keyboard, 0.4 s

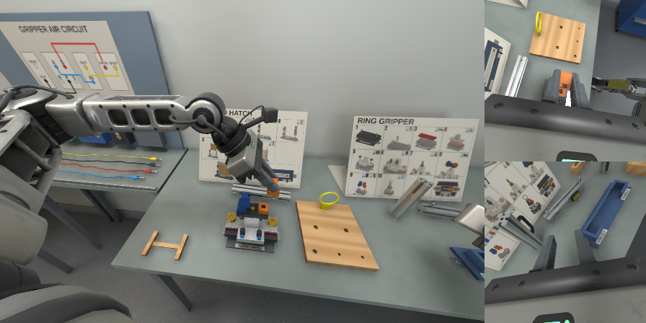R 534 331 191, 68 58 46, 56 0 -83, 32. L 71 266 265, 64 76 -8, -13 1 -99, 17. Base. Head 22 38. Camera 491, 0 61 79, 100 0 0

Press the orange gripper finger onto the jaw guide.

L> a19 f28 q1 x17
